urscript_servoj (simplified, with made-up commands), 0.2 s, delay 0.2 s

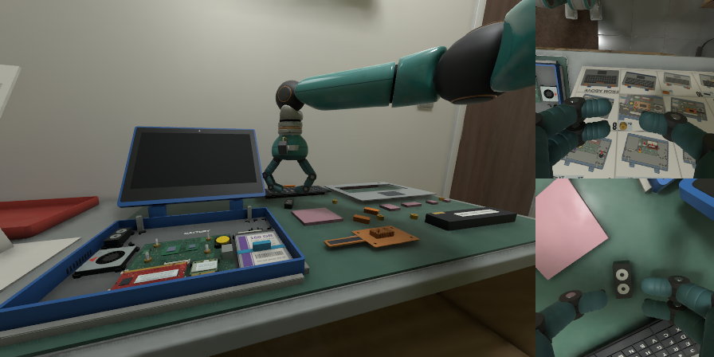R joints 101 52 -67 73 87 -92 -17, 612 -191 43, 0 0 -100, 50 86 0, 30, tips 0 -24 130, 12 23 131, -12 23 130. L joints 108 104 -52 119 118 -108 -42, 371 342 248, 0 1 -100, 1 100 1, 24, tips 0 22 129, 12 -20 131, -12 -20 130. Torso joints 400. Base. Camera 188 -24 163, 95 -25 -18, -25 -97 0
right: servoj([1.7690, 0.9161, -1.1677, 1.2817, 1.5270, -1.5985, -0.2914])
right: rq_move(194)
right: set_thumb([0.000, -0.024, 0.130])
right: set_index([0.012, 0.023, 0.131])
right: set_middle([-0.012, 0.023, 0.130])
left: servoj([1.8903, 1.8081, -0.9083, 2.0742, 2.0679, -1.8773, -0.7344])
left: rq_move(205)
left: set_thumb([0.000, 0.022, 0.129])
left: set_index([0.012, -0.020, 0.131])
left: set_middle([-0.012, -0.020, 0.130])
set_torso([0.400])
set_base([0.000, 0.000, 0.0000])

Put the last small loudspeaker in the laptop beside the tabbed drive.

right: servoj([1.7339, 0.9006, -1.1770, 1.2767, 1.5016, -1.5668, -0.3061])
right: set_thumb([0.000, -0.024, 0.129])
right: set_middle([-0.012, 0.024, 0.130])
left: rq_move(206)
left: set_middle([-0.012, -0.020, 0.131])
